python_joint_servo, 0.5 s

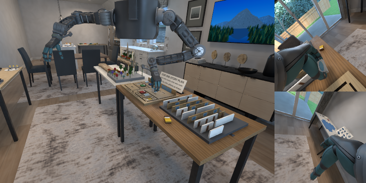R joints 78 110 -97 128 -116 39 -151, 391 -471 1207, 0 0 -100, 100 -1 0, 96, tips 15 -12 123, 21 106 124, 4 106 125, -13 107 122. L joints -11 51 -76 130 -34 -95 117, 152 195 973, 1 1 -100, -83 -56 -1, 45, tips 16 -12 124, 23 -73 126, 6 -72 125, -10 -43 55. Torso joints 618. Base. Camera 1198 328 1366, -90 -24 -37, -26 97 2
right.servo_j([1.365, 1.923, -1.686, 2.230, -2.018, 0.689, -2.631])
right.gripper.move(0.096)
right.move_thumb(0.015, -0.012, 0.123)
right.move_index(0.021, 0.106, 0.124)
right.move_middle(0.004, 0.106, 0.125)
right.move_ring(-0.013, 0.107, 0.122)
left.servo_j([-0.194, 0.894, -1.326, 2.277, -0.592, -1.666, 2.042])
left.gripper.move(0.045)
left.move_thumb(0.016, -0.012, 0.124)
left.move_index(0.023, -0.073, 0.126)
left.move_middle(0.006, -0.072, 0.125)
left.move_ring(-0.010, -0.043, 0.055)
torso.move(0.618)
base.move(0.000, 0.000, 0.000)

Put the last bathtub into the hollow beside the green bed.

right.servo_j([1.365, 1.923, -1.686, 2.230, -2.017, 0.688, -2.632])
left.servo_j([-0.215, 0.720, -1.580, 2.157, -0.858, -1.604, 1.827])
left.gripper.move(0.030)
left.move_thumb(0.016, -0.029, 0.122)
left.move_index(0.023, -0.066, 0.125)
left.move_middle(0.006, -0.064, 0.123)
left.move_ring(-0.010, -0.042, 0.056)
